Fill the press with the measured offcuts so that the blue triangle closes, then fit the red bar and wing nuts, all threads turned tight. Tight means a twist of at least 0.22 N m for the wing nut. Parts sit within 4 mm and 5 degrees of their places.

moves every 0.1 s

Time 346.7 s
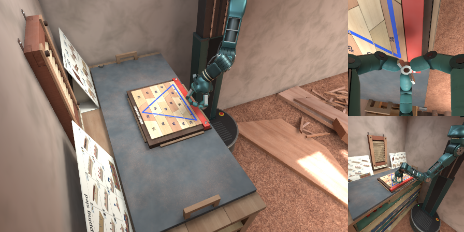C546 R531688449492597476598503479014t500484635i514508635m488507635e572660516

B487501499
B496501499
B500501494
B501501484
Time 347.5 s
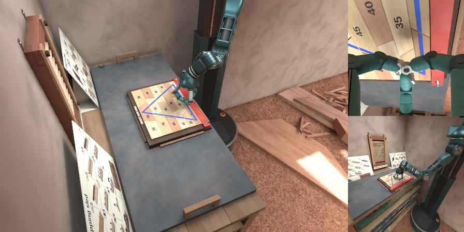C546 R513689459489597478594503466014t500484635i514508635m488507635e563660520

R499500500 B500501436
B500501430
B500501425
B500501421
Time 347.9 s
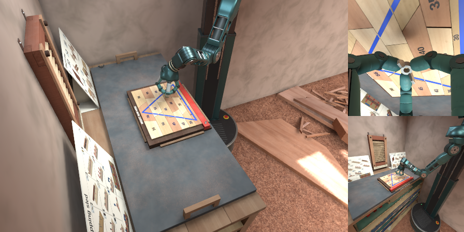C546 R492689473485597480586503450014t500484635i514508635m488507635e551660524

B500501418
B500501416
R500500500 B500501416
B500501418
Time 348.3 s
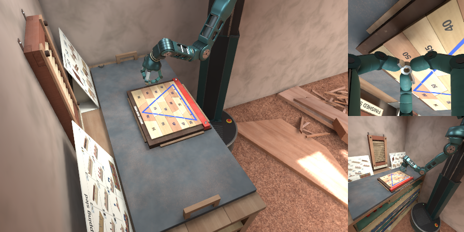C546 R468689497481597484572503430014t500484635i514508635m488507635e538660532

B501501422
B501501426
B501501431
B500501437
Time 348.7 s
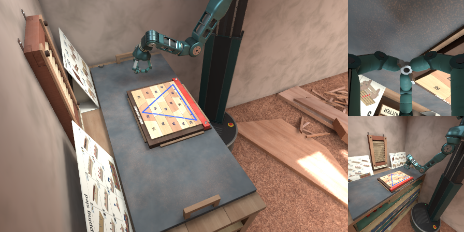C546 R450689525478597489553503415014t500484635i514508635m488507635e528660542

B500501445
R501500500 B501501454
R501500499 B501501463
B501501471
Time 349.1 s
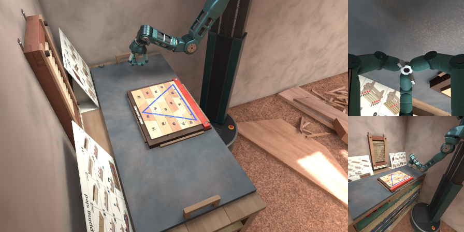C546 R445689541477597492543503410014t500484635i514508635m488507635e523660549

B500501482
R501499499
R501499499
hold
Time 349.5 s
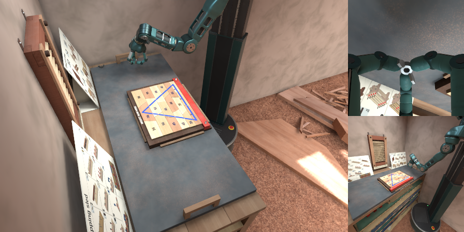C546 R443689545476597493540503408014t500484635i514508635m488507635e522660551

hold
hold
hold
hold
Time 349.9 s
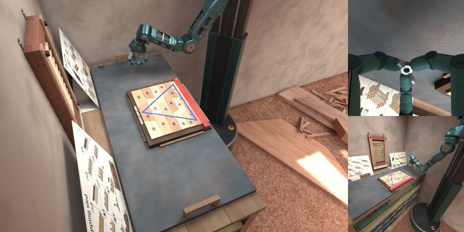C546 R444689544476597493540503408014t500484635i514508635m488507635e522660551

R506502487501497498500 B500500500
R512504471502493495500
R519505455503489493500
R524505445504487492500
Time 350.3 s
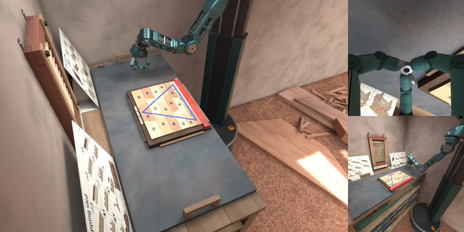C546 R448690534483598494548503412014t500484635i514508635m488507635e523659546

R527505442504486492500
R529503442503486493500
R531501443503485494500
R532500444503485495500
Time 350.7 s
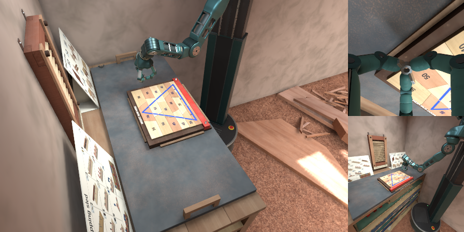C546 R460692509494600497565502424014t500484635i514508635m488507635e525657534

R535500445502485496500
R537500446502485497500
R539500448502485497500
R540500450501485498500
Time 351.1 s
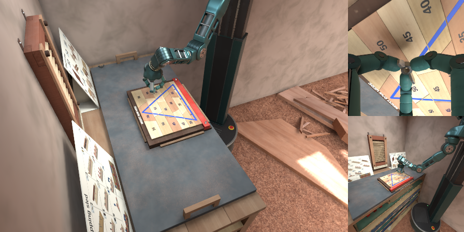C546 R477692483500600500582501443014t500484635i514508635m488507635e531654523

R542500451501485498500
R544500452501485499500
R546500454500485499500
R548500456499485499500
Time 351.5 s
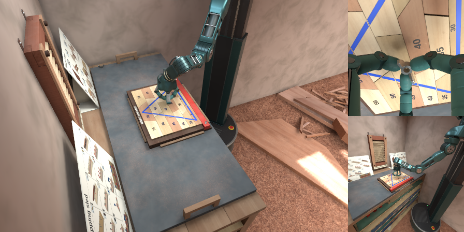C546 R496692463501600502592500462014t500484635i514508635m488507635e539651514

R550500458499485500500
R552499460499484500500
R554500464499485500500
R555500466499485500500
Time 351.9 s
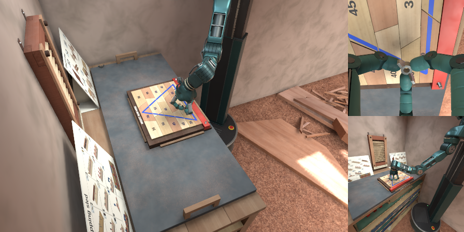C546 R515692448500600501598500481014t500484635i514508635m488507635e549648506

R555502470499485500500
R552502474499486500500
R541502482499490500500
R528502489499493499500
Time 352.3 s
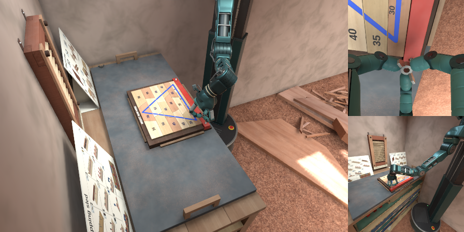C546 R537693436499600501600501501014t500484635i514508635m488507635e560645501

R514501494
hold
R499499500500500500500
hold
